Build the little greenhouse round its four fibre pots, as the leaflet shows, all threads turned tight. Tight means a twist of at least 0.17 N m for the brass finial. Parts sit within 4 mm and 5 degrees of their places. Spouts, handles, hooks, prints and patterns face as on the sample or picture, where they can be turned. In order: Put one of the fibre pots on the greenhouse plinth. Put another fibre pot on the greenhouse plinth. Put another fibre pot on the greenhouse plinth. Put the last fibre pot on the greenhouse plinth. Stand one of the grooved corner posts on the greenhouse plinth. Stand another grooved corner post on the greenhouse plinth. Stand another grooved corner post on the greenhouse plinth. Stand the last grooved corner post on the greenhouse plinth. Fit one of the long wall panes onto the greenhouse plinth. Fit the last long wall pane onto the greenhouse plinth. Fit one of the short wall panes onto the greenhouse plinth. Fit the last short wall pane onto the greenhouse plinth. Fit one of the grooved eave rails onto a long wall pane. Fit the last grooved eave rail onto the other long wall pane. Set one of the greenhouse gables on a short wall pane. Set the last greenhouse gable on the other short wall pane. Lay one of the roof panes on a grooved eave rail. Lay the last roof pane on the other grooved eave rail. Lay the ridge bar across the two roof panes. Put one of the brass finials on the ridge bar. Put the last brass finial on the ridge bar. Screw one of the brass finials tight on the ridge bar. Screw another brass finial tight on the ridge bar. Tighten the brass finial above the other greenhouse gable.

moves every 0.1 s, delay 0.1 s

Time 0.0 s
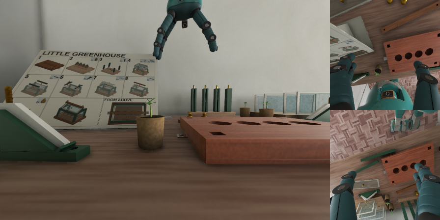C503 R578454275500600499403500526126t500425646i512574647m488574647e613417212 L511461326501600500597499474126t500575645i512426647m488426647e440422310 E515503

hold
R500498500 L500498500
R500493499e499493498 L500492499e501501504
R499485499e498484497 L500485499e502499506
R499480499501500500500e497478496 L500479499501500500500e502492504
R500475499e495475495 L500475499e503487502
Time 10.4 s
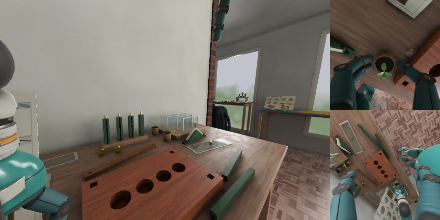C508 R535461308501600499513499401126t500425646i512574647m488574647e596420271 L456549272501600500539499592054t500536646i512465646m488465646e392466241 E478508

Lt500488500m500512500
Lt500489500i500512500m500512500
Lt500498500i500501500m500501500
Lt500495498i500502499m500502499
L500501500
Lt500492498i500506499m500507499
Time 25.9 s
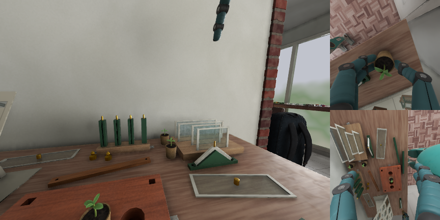C508 R535461308501600499513499401126t500425646i512574647m488574647e597420272 L332548229499600501405499531037t500527645i512473647m488473647e373459173 E478508

L505484502500501500500
L512475506500504500500
L522468511500509500500
L533466516500514500500
L541467521500517500500
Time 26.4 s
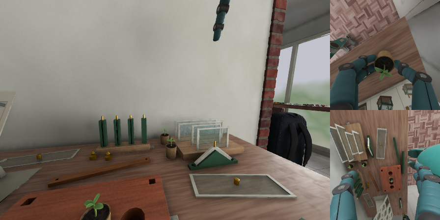C508 R535461308501600499513499401126t500425646i512574647m488574647e597420272 L339536232499600502408499540037t500527645i512473647m488473647e375455168 E478508

L545469523499519500500
L548473524499520499500
L550478525500520499500
L551485526500520499500
L552493526500521500500
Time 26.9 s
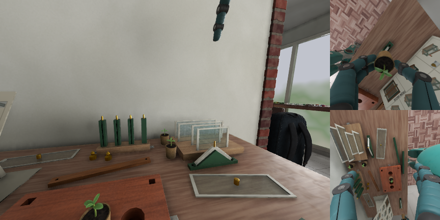C508 R535461308501600499513499401126t500425646i512574647m488574647e596420272 L362522243499600501426499568037t500527645i512473647m488473647e375453170 E478508

L552501526500522500500e496499527
L553505526500522499500
L554508527500522499500
L554512526500522499500
L553511526500522499500
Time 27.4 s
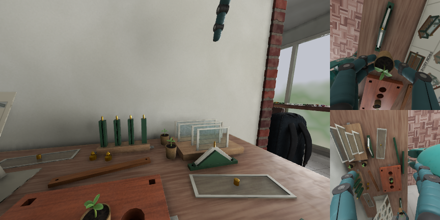C508 R535461308501600499513499401126t500425646i512574647m488574647e596420272 L395523259500600501464499593037t500527645i512473647m488473647e373455191 E478508

L553511526500522500500
L554511526501522500500e509507551
L554511527501522499500e514506552
L552511526500521499500
L550512525500520500500
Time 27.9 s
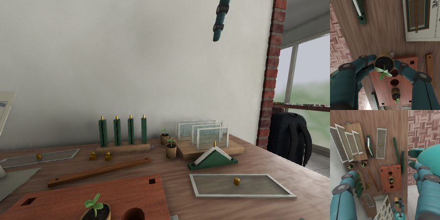C508 R535461308501600499513499401126t500425646i512574647m488574647e597420271 L424529274500600501505499600037t500527645i512473647m488473647e379460219 E478508

L543516521500517500500
L532517515500513499500
L520516510501508499500
L509513504501504500500
L502508501
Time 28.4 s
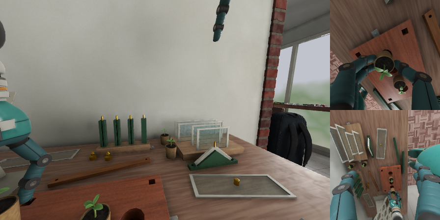C508 R535461308501600499513499401126t500425646i512574647m488574647e596420271 L442538283500600501530499595036t500527645i512473647m488473647e387466234 E478508

L500504500
hold
hold
hold
L501502500
L501504499
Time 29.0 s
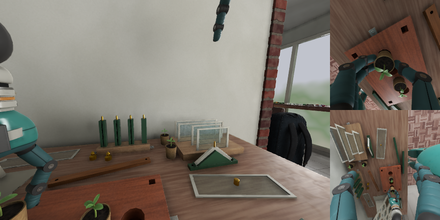C508 R535461308501600499513499401126t500425646i512574647m488574647e596420271 L442540283500600501530499595036t500527645i512473647m488473647e387467234 E478508

L501508499
L502511500
L501513500
L500512500
L500509500
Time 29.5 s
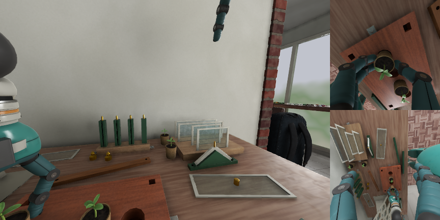C508 R535461308501600499513499401126t500425646i512574647m488574647e596420271 L443545283500600501530499595036t500527645i512473647m488473647e387470235 E478508

L500506500
L500503500
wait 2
Lt500496499i500504499m500504499
Lt500499500i500501500m500501500
Lt500501500i500499500m500499500
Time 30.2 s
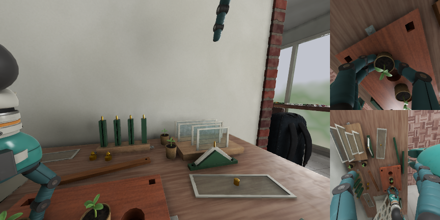C508 R535461308501600499513499401126t500425646i512574647m488574647e596420271 L443547283500600501530499595037t500527645i512473647m488473647e387471235 E478508

Lt500502500i500498500m500498500
Lt500503500i500496500m500496500
hold
Lt500502500i500498500
hold
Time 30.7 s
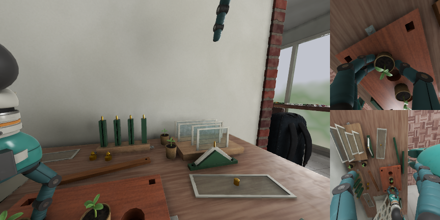C508 R535461308501600499513499401126t500425646i512574647m488574647e596420271 L443547283500600501530499595045t500531646i512469647m488469647e387471235 E478508

Lt500501500
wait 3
R501499500
R503498501501501500500
R506497501501502500500
R509497501501503500500
R511496502502503501500e507499494
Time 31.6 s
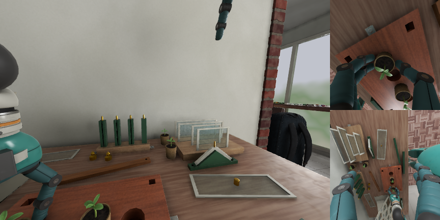C508 R537460308501600500511500401126t500425646i512574647m488574647e597421271 L443547283500600501530499595045t500531646i512469647m488469647e387471235 E478508

R513494503502504501500e509498490
R515493502503505501500e510499490 Le500497501
R517493502503505501500e512500490
R519493502503506501500e514501489
R521494502502507502500e514502489
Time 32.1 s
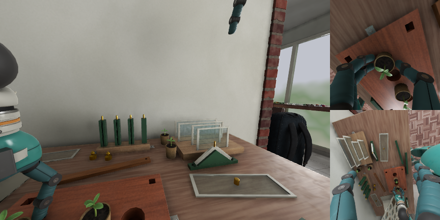C508 R546457310499600506501506400126t500425646i512574647m488574647e604420265 L443547283500600501530499595045t500532646i512469647m488469647e388470236 E478508

R522494502502507502500e515504490
R523494502502506503500e516505489
R524495502502507503500e518506488
R525498501502507503500e518509490
R524498501502507504500e519510489
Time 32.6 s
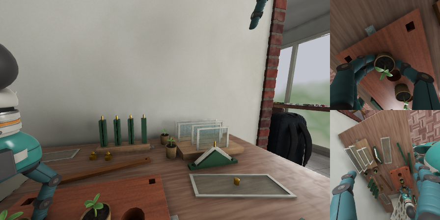C508 R559454311494599510488509401126t500425646i512574647m488574647e614424259 L443547283500600501530499595045t500532646i512469647m488469647e388470236 E478508

R523502501500506505500e518512492
R522502501500506505500e518514493
R520505501500505505500e516515495
R518507501499504505500e516518498
R514508502498504506500e514518500
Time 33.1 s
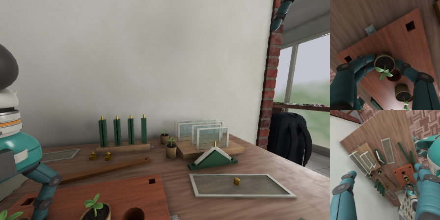C508 R569455312486598511477508403126t500425646i512574647m488574647e622430256 L443547283500600501530499595045t500532646i512469647m488469647e387470236 E478508

R511510502498503506500e512517502
R507513502497501505500e511520506
R503513503497500505500e509519508
R500514504497500504500e506518510
R495513503497498504500
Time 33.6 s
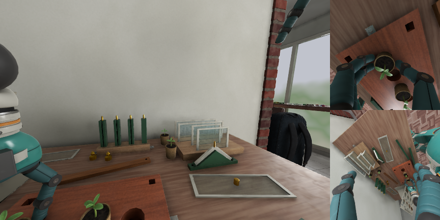C508 R572463313475597507474500403126t500425646i512574647m488574647e629443260 L443547283500600501530499595045t500532646i512469647m488469647e388470235 E478508

R491514503496497504500e501516514
R488513503497496503500e500517517
R485511503497495502500e496514520
R481508501498495501500e494509519
R479509501498494500500e491509522
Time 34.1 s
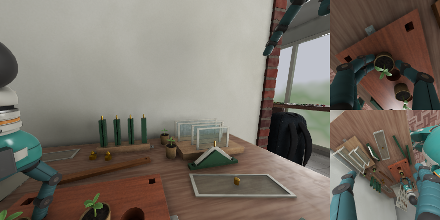C508 R566468314471596499481493402126t500425646i512574647m488574647e629449267 L443547283500600501530499595045t500532646i512469647m488469647e387470236 E478508

R478506500498494499500e490504519
R477507500498493498500e487500519
R478504499499493497500e487499519
R478502497500493497500e487498517
R479502496501494496500e486495515
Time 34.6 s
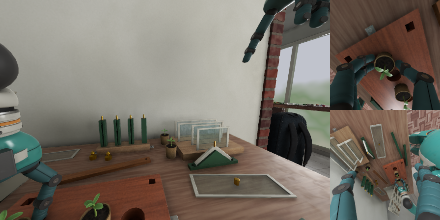C508 R553472313475597493494491401126t500425646i512574647m488574647e621451279 L443547283500600501530499595045t500532646i512469647m488469647e388470235 E478508

R479502496501494495500e485492514
R480499496501494495500e485490512
R482499496501495495500e485490511
R484499495502495495500e486490509
R486498495502495495500e487489507
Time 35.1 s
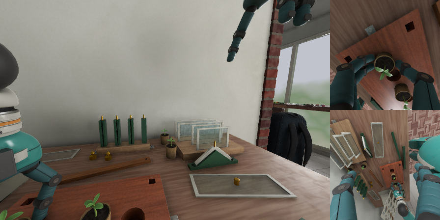C508 R543472311486599493504494400126t500425646i512574647m488574647e613446286 L443547283500600501530499595045t500532646i512469647m488469647e388470236 E478508

R488497495502496495500e488488505
R489499496502497495500e489491505
R490497496503497496500e490490503
R492497496503497496500e490489502
R494499497502498496500e492492502
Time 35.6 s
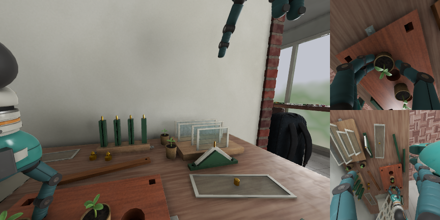C508 R538471309494600497510497401126t500425646i512574647m488574647e607441288 L443547283500600501530499595045t500532646i512469647m488469647e388470235 E478508

R495498498502499497500e493492501
R496498498502499498500e496493499
R497499498501499498500e495497502
R498498499e497495499
R499501500500500499500e498499501
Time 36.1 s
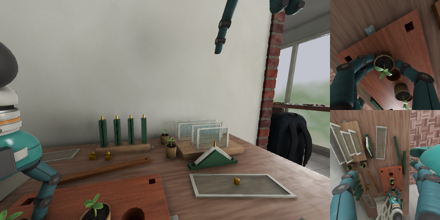C508 R535470308500600500512500401126t500425646i512574647m488574647e604437289 L443547283500600501530499595045t500532646i512469647m488469647e387470236 E478508

Re500500500
hold
hold
hold
R498505503500506500500t500506500i500494500m500494500 L500495500
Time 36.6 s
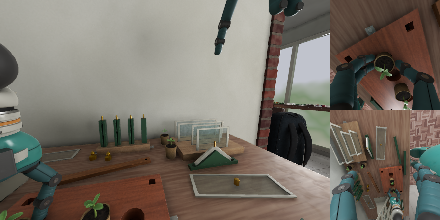C508 R535470308500600500512500401126t500425646i512574647m488574647e603437289 L443547283500600501530499595045t500532646i512469647m488469647e388470236 E478508

R495510508500514500500t500512500i500488500m500488500 L500487500
R491518514500526500500t500511500i500489500m500489500 L500476500
R487526520500537500500t500509499i500490499m500490499e490502508 L499466500
R484532524500544500500t500507500i500489500m500489500e487503510 L498458498499498500500
R483534526500548500500t500506500i500489500m500489500e485505512 L496451495499495500500
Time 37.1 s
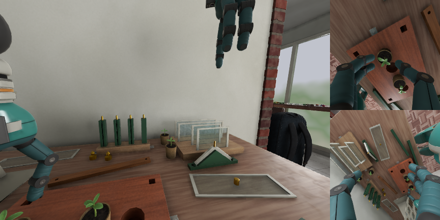C508 R530481316501600500458500409100t500440646i512557647m488557647e599438293 L443532282500600501529499596045t500532646i512469647m488469647e387462234 E478508

R483534526500550500500t500506500i500488500m500488500e482506513 L490447488500488500500
R483535526501550500500t500507500i500489500m500489500e482508513 L485450479500481500500
R482534526501551500500t500507500i500489500m500489500e481508513 L479450471500475500500
R482536526500551500500t500508500i500495500m500495500e479509513 L476454465499471500500
R482536527501551500500t500508500i500495500m500495500e478511513 L474456464499468500500
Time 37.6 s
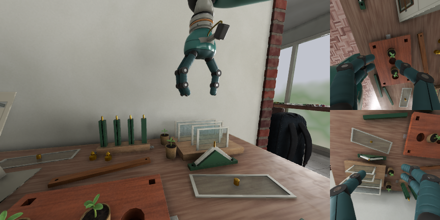C508 R521499329501600499404501472076t500449646i512542647m488542647e590441299 L435507272500600501498499600045t500532646i512469647m488469647e383450221 E478508

R483533527502551501500t500509500i500496500m500496500e478510511 L474454465500468500500
R483537526501551501500t500509500i500496500m500496500e476513512 L475459465499470500500
R483534526501550501500t500505499i500493499m500493499e474513512 L478464470499474500500
R483534526500550500500t500502500i500499500m500499500e472515511 L484473479499481500500
R484534525501549500500t500506499i500495499m500495499e472517510 L490483487499488500500
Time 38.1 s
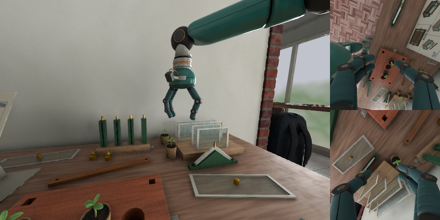C508 R511518343501600499422501563059t500460645i512536646m488536646e577448306 L422485254500600501446499584045t500532646i512469647m488469647e378441196 E478508

R485532523501543501500t500501500i500502500m500502500e475516507 L495491494499494500500
R488529519501535501500
R493521512501523500500
R496514506501512500500
R498506502501505500500
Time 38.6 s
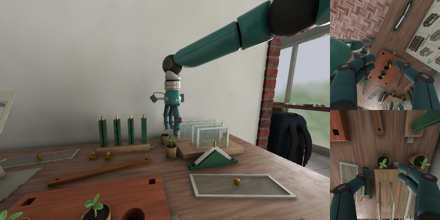C508 R505533353501600499475501597058t500461645i512537646m488537646e564457310 L421482251500600500440500580045t500532646i512469647m488469647e378440191 E478508

hold
R500500500
hold
hold
R499503497500500501500
R498507494
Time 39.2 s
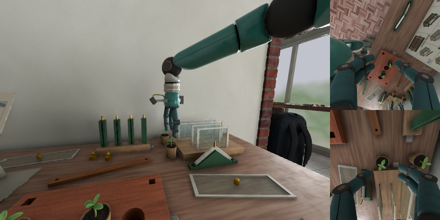C508 R505535353501600500478501598059t500461645i512537646m488537646e563458310 L421482251500600500440500580045t500532646i512469647m488469647e378440192 E478508

R498515495
R499523497
R499527498
R499526499
R500520500t500504500i500497500m500497500
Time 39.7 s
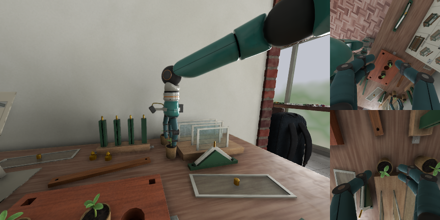C508 R504544351500600499478501598059t500461645i512537646m488537646e563462311 L421482251500600500440500580045t500532646i512469647m488469647e378440192 E478508

R500513501t500502500i500498500m500498500e497505501
R500506500t500503500i500497500m500497500e497501500
Rt500501500i500499500m500499500e499500500
Rt500500501
Rt500504500i500496500m500496500
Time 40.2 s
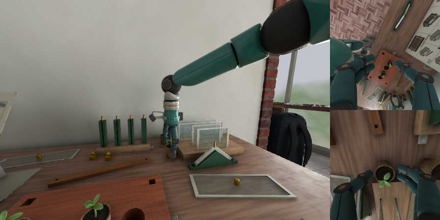C508 R504550351500600500478500598053t500464645i512535646m488535646e562466311 L421482251500600500440500580045t500532646i512469647m488469647e378440192 E478508

Rt500512500i500488500m500488500
Rt500513499
Rt500511500i500489500m500489500
Rt500502499i500499500m500499500
Rt500505498i500498499m500497499
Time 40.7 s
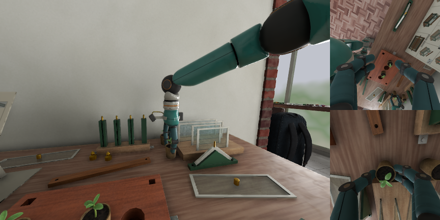C508 R504550351500600500478500598036t500473646i512526647m488526647e562465311 L421482251500600500440500580045t500532646i512469647m488469647e378440192 E478508

hold
Rt500508498i500494498m500494498
Ri500494499
hold
hold
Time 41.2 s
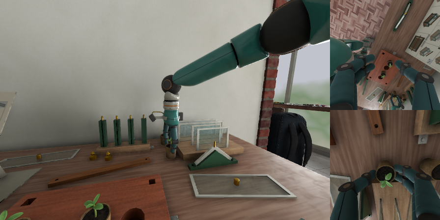C508 R504550351500600499478501598036t500473645i512526646m488527646e562465311 L421482251500600500440500580045t500532646i512469647m488469647e378440192 E478508

R500494500
R499487498
R496477489
R493472477499500500500
R488470463e507474495
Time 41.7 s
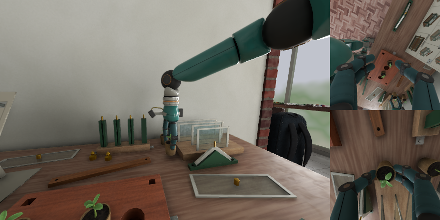C508 R503545349500600500478500598036t500473645i512526647m488527646e563462310 L421482251500600500440500580045t500532646i512469647m488469647e378440192 E478508

R483473452e505473494
R481476446e501476494
R481478443e497478494
R481478442e493478493
R481480442e489480493
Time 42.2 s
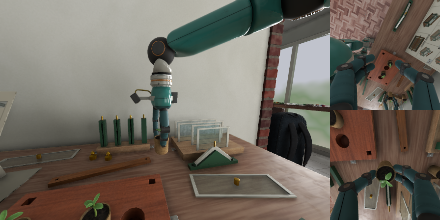C508 R495530323500600500478500598036t500473645i512526647m488527646e565448307 L421482251500600500440500580045t500532646i512469647m488469647e378440192 E478508

R480480443e485481493
R481484446e483484494
R485495458e483491496
R490508470e485498498
R494521484e487507502
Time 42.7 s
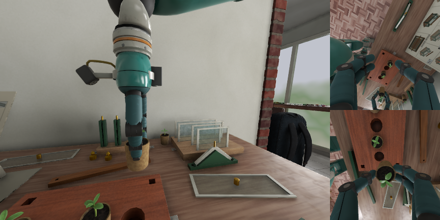C508 R485522293500600499478501598036t500473645i512526647m488527646e554439304 L421482251500600500440500580045t500532646i512469647m488469647e378440192 E478508

R498532494e491515506
R499536500e492518507
R499532501500499501500
R500524501
R501515500
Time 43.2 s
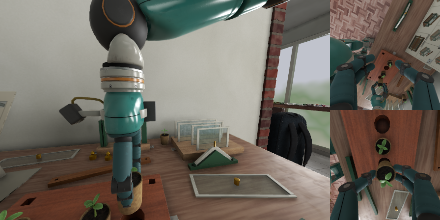C508 R484538289500600499477501597036t500473645i512526647m488527646e550448306 L421482251500600500440500580045t500532646i512469647m488469647e378440192 E478508

R500507500
hold
hold
hold
R501501500
R501503500
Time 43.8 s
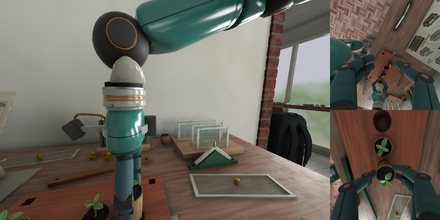C508 R484541289500600499477501597036t500473645i512526647m488527646e549449307 L421482251500600500440500580045t500532646i512469647m488469647e378440192 E478508

R502507499
R501510499
R501512500
R500512500
R500509500
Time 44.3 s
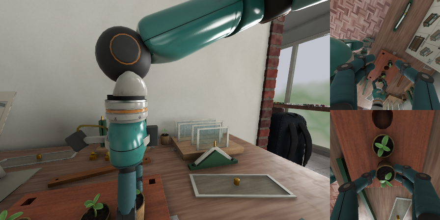C508 R485546289500600499477501597036t500473645i512526647m488527646e549451307 L421482251500600500440500580045t500532646i512469647m488469647e378440192 E478508

R500506500
hold
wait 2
Rt500503499i500497499m500497499
Rt500501500i500499500m500499500
Rt500499500i500502500m500502500
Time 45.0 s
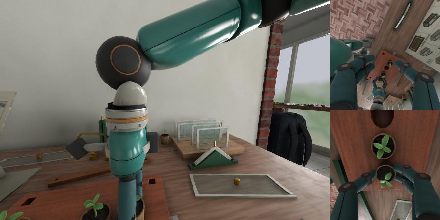C508 R485548289500600499477501597037t500473645i512526647m488527646e548453308 L421482251500600500440500580045t500532646i512469647m488469647e378440192 E478508

Rt500498500i500503500m500503500
Rt500497500i500504500m500504500
Rm500502500
hold
hold
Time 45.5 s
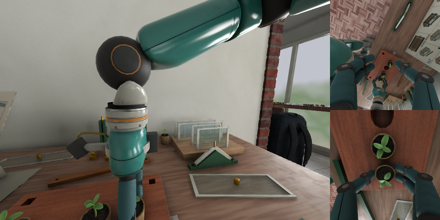C508 R485548289500600499477501597043t500469646i512530647m488530646e548453308 L421482251500600500440500580045t500532646i512469647m488469647e378440192 E478508

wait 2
R500495500
R500487500
R500476499e504483496
R501467499t500496500i500504500m500504500
R503459501500501500500t500493500i500507500m500507500
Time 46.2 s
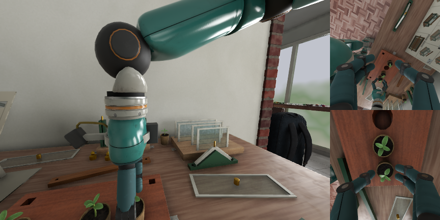C508 R485542289500600499477501597044t500469646i512530647m488530646e549449307 L421482251500600500440500580045t500532646i512469647m488469647e378440192 E478508

R508456504500502500500t500493500
R520464510500503500500
R533475517500505499500
R545487524499508499500e548493494
R553496529499509500500e555498491
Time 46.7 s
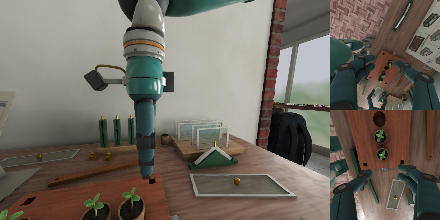C508 R493523294500600499482500598058t500462646i512537647m488537646e564439304 L421482251500600500440500580045t500532646i512469647m488469647e378440192 E478508

R556501531500509500500
R557501531500509499500
R557502531500510499500
R556501531500510500500
R557501531500509499500e540506479
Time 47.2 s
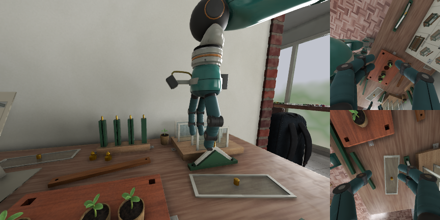C508 R523522310499600499500501600058t500462646i512537647m488537646e594442297 L421482251500600500440500580045t500532646i512469647m488469647e378440192 E478508

R557500531501509499500e535505478
R557500531501509499500e531507479
R556501530500509499500e526507481
R556501530500510500500
R556500530500510500500
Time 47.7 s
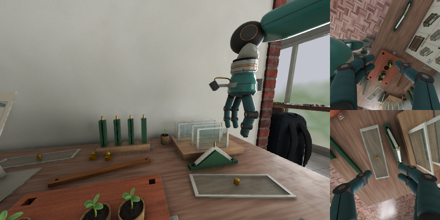C508 R554522328500600499517501598058t500462646i512537647m488537646e613446286 L421482251500600500440500580045t500532646i512469647m488469647e378440192 E478508

R557500530500509499500
R556500530500509499500
R556500531501510499500
R555500531501509499500
R555500530500509499500e496502505
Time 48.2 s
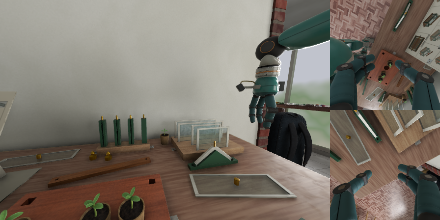C508 R585522345500600499536501593058t500462646i512537647m488537646e620450281 L421482251500600500440500580045t500532646i512469647m488469647e378440192 E478508

R555501530500509499500e491504511
R552500529501509499500e489507515
R546500525501508499500e487508516
R534500519501506499500
R521499512501504499500
